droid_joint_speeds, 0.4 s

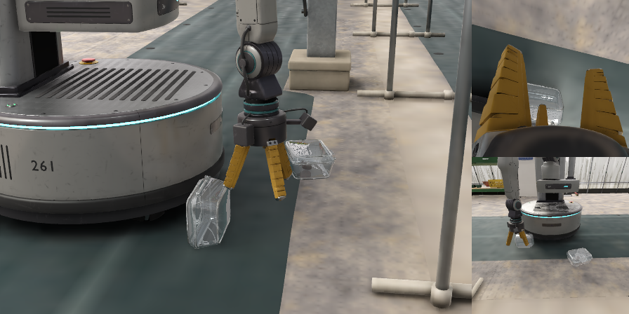R joints 32 85 91 0 119, 405 -216 103, 5 -3 -100, 49 -87 6, 100. Torso joints 18. Camera 530 -1353 575, -15 93 -34, 99 15 -1

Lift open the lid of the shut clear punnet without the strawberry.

[0.03, -0.08, 0.06, 0.15, -0.04, 0.20, 0.000]
